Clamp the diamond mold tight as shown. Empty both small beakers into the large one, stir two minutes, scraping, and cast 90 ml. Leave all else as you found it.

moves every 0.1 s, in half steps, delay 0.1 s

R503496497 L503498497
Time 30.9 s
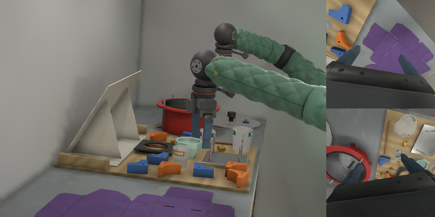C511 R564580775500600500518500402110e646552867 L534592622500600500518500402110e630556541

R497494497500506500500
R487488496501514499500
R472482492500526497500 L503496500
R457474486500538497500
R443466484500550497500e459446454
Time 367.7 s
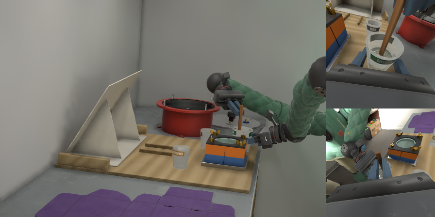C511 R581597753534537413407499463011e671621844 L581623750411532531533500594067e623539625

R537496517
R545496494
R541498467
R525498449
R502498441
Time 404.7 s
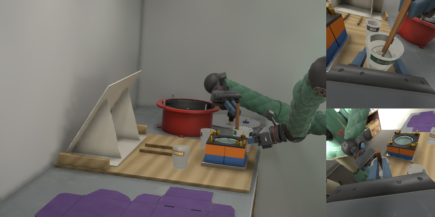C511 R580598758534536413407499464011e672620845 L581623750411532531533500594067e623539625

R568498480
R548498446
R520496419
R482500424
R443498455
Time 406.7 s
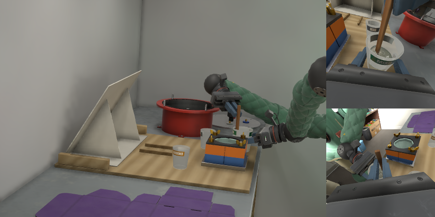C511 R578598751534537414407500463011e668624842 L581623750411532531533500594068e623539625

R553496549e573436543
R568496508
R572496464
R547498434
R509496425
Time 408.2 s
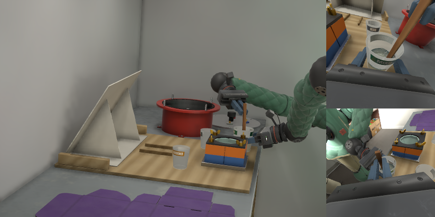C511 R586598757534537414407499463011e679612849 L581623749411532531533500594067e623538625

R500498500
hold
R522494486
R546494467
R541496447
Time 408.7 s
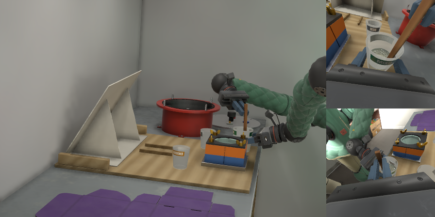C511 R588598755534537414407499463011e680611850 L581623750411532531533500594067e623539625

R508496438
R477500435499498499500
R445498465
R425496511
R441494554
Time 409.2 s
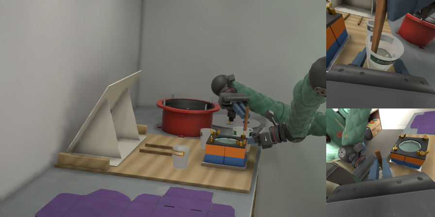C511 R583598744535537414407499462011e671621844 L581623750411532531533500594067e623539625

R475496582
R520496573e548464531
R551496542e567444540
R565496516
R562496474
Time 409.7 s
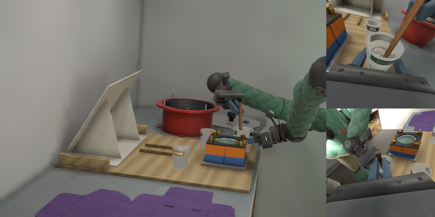C511 R584598759534537413407499463011e676616847 L581623750411532531533501594067e624539625

R555498439
R522498426
R487498436
R463498447
R442496482
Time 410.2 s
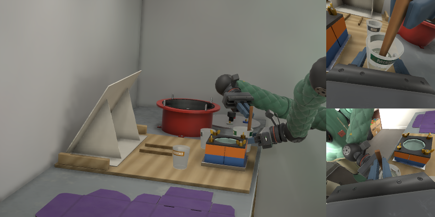C511 R589598745535537414407499463011e678615848 L581623749411532531533500594068e623539625

R428496525
R451496567
R492496585
R533494566e557452536
R557496531
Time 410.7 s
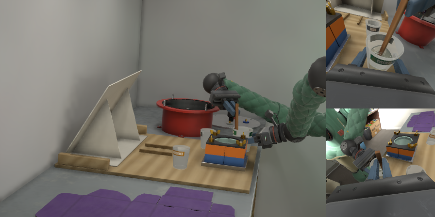C511 R579598757534536413407499463011e670622844 L581623750411532531533500594068e623539625

R565496502
R558498464
R545498432
R512498425
R475498439
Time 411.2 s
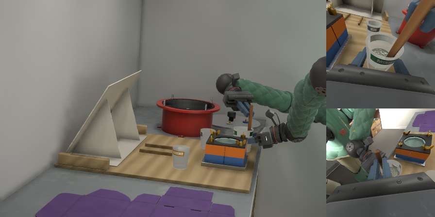C511 R591598750534538414407499463011e683607851 L581623749411532531533500594067e623539624

R452498458
R438496498
R437494542
R468494575
R511496583
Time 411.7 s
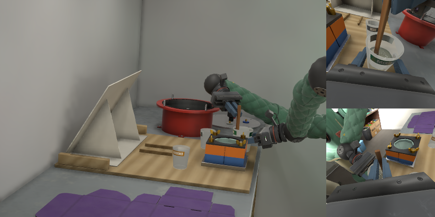C511 R578598750535537414407500463011e667624842 L581623750411532531533500594068e623539625

R544496558e567446540
R561496518
R565496488
R552496453
R532498425
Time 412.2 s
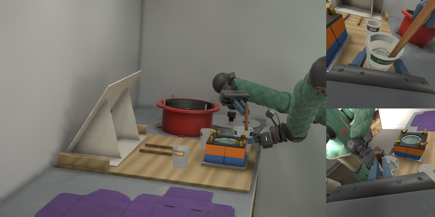C511 R589598757534537413407499463011e682608851 L581623750411532531533501594067e623538625

R495500428
R460498447
R442496477
R437494519
R450494560
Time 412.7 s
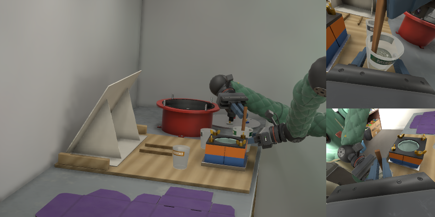C511 R582598745535537414407499462011e670622844 L581623750411532531533500594067e623539625

R491496584e521478515
R533498575
R560494536
R568496497
R559496463
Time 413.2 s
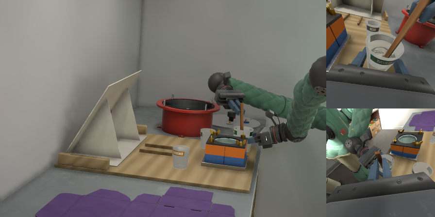C511 R585598759534537414407499463011e678614848 L581623750411532531533501594067e624538625

R538498430
R506498419
R467498439
R440496467
R435496512
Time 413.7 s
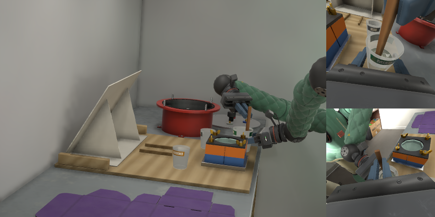C511 R586598745535537414407499462011e675617847 L581623750411532531533500594067e623539625

R447494554
R487494579e519482513
R532498579
R561496543
R572496498
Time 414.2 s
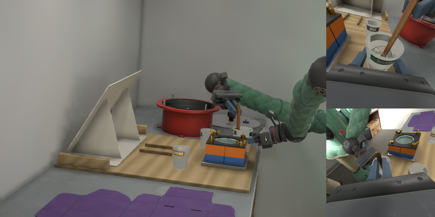C511 R582598759534536413407499463011e674618846 L581623750411532531533501594067e623538625

R560496458
R535496425
R498498417
R456500442
R429498481
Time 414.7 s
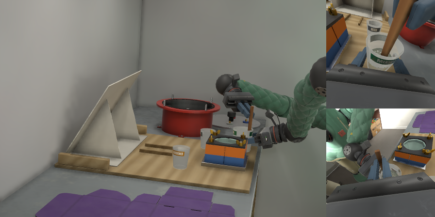C511 R589598745535537414407499462011e679613849 L581623749411532531533500594068e623539624

R434496530
R458494565
R506494579e536468524
R547496566
R570494523
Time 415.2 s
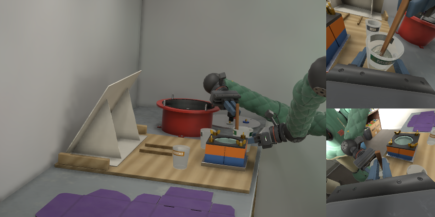C511 R580598757534537413407499463011e671621844 L581623750411532531533500594067e623539625

R573496480
R553498443
R518498422
R481500425
R440498455
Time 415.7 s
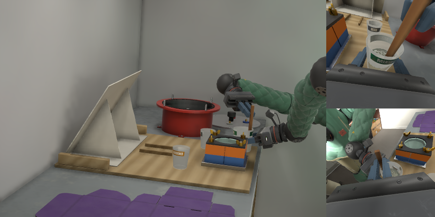C511 R591598747534538414407499463011e681609850 L581623749411532531533500594068e623539624

R424496501
R438496549
R475496577
R523494570e548460531
R557494550
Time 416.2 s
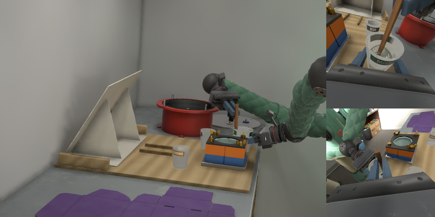C511 R578598755534536413407499463011e669623843 L581623750411532531533500594068e623539625

R574494505
R572498458
R540500430
R502498421
R465498435
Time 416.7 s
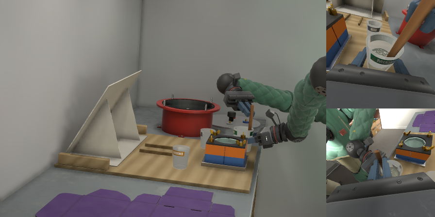C511 R591598749534538414407499463011e683606851 L581623749411532531533500594067e623539624

R433496474
R427496523
R451496564
R495496574
R540494553e557450536
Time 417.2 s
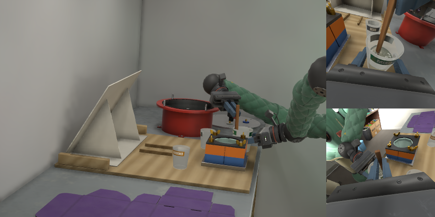C511 R578598753535536414407500463011e667624842 L581623750411532531533500594067e623539625

R560496522e565440539
R541494504
R514498500
hold
hold
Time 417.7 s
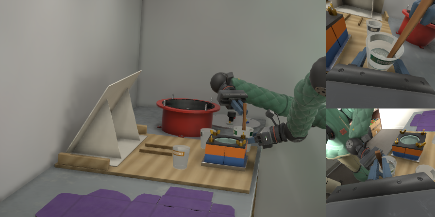C511 R585598757534537414407499463011e679612849 L581623749411532531533500594067e623539624

hold
hold
hold
hold
R520498488
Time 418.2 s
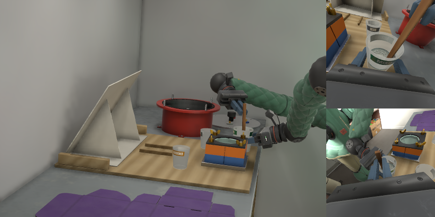C511 R586598757534537414407499463011e679612849 L581623750411532531533500594067e623539625

R546498473
R548496446
R523496419501500499500
R481500425
R440500455
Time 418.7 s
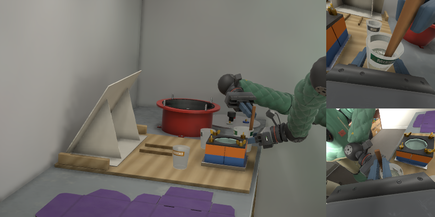C511 R592598745534538414407500463011e681609850 L581623749411532531533501594068e623539625

R426498504
R438496549
R468496575
R505496581
R539496558
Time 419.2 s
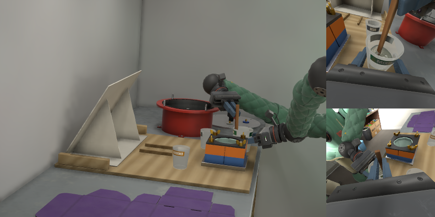C511 R578598753535536414407500463011e668623842 L581623750411532531533500594068e623539625

R565496522
R568496480
R556498446
R523500428
R494498424
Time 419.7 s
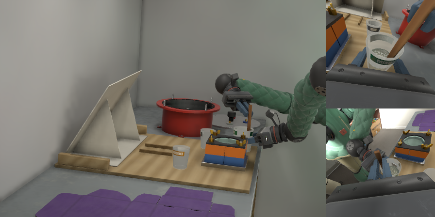C511 R591598751534538414407499463011e683608851 L581623749411532531533501594068e623539624

R464498451
R446498489
R449496529
R465496553
R493496555
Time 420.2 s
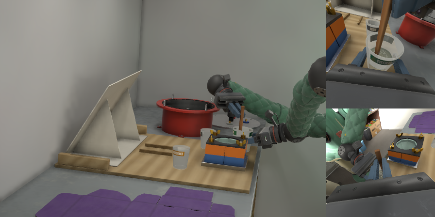C511 R581598748535537414407500463011e670623843 L581623750411532531533500594067e623539625

R520496548
R538496527
R544496498
R538498473
R524498456
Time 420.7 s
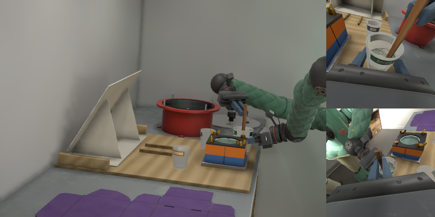C511 R587598755534537414407500463011e678615848 L581623749411532531533501594067e623539625

R502500455
R486498463
R474496486
R472498509
R480498523
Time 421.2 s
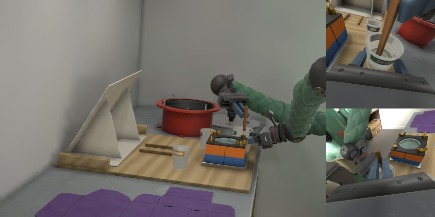C511 R585598748535537414407500463011e673621845 L581623750411532531533500594067e623539625

R492496528
R507496524
R517498514
R521498501
R518498493
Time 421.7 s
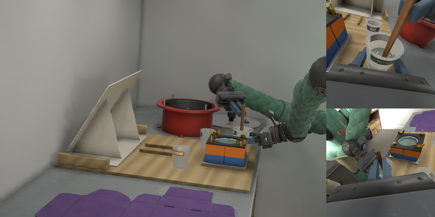C511 R584598753534537414407499463011e675619846 L581623750411533531533501594067e623539625

R511496486
R504498484
R498498487
R496496496
R494496500
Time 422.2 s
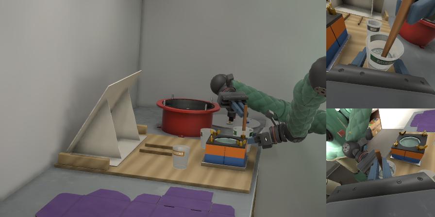C511 R585598751535537414407500463011e675619846 L581623750411532531533500594067e623539625

R496498501
R497498503
R499498507
R504498510
R511496508
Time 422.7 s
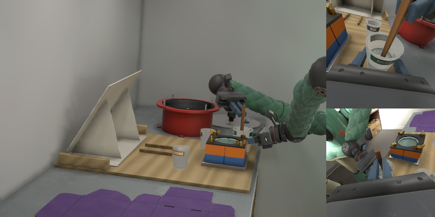C511 R584598752535537414407500463011e674620846 L581623750411532531533500594067e623539625

R520496500
R521498490
R517498477
R505498469
R493498473
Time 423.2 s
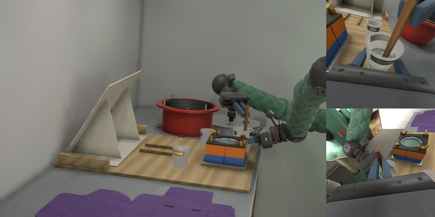C511 R587598750534537414407500463011e677617847 L581623749411532531533501594067e623539625

R480496486
R473496504
R473498521
R488498535
R506496540
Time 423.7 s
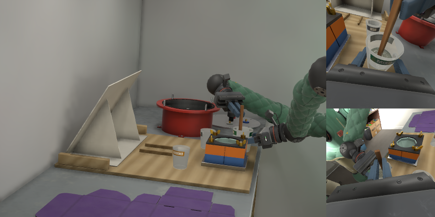C511 R581598751535537414407500463011e671623844 L581623750411532531533500594067e623539625

R526496528
R541496510
R544498481
R538498459
R516498443
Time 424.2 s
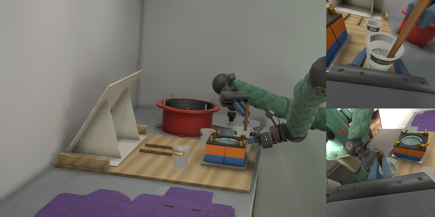C511 R588598753534537414407500463011e679615849 L581623749411532531533501594067e623539625

R492498439
R466498461
R448498493
R448498533
R467498560
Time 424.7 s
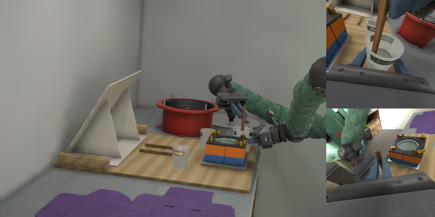C511 R582598746535537414407500463011e669624843 L581623750411532531533500594067e623539625

R498496568
R532496559
R555496532
R569496495
R560498453
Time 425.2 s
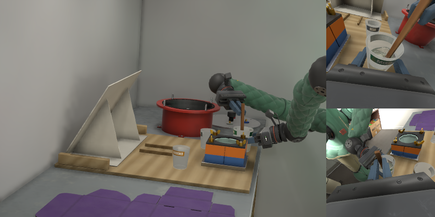C511 R586598758534537413407499463011e678617848 L581623750411532531533501594067e624538625

R536498420
R501500417
R461500434
R438496478
R427496523
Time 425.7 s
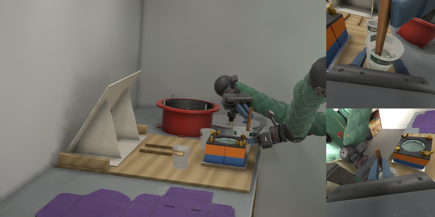C511 R587598742535537414407500462011e674621845 L581623749411532531533500594068e623539625

R447498563
R481498579
R522496563
R553494529
R554494505
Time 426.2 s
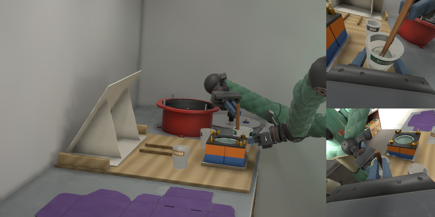C511 R581599757534537414407500463011e671623844 L581623750411532531533500594067e623539625

hold
R507498499
hold
hold
hold
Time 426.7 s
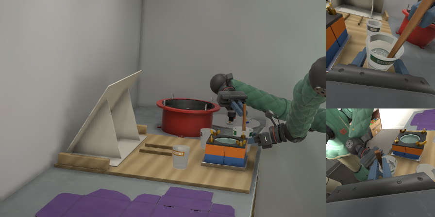C511 R586599757535537414407500463011e678617848 L581623749411532531533500594067e623539625

hold
hold
hold
hold
hold
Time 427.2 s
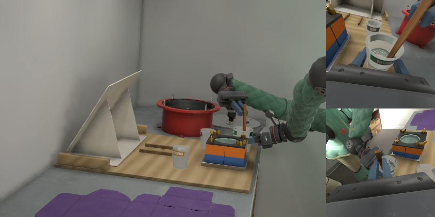C511 R586599757534537414407500463011e678617848 L581623750411532531533500594067e623539625

hold
hold
hold
hold
hold
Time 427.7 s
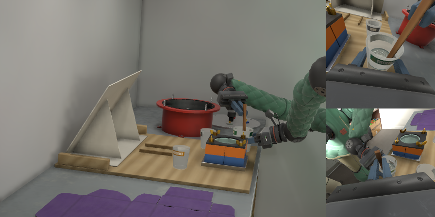C511 R586599757534537414407500463011e678617848 L581623750411532531533500594067e623539625

hold
hold
hold
hold
hold
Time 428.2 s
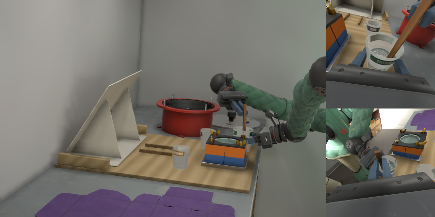C511 R586599757534537414407500463011e678617848 L581623750411532531533500594067e623539625

R529496479
R549496456
R532496442
R497496438
R467498442499500499500
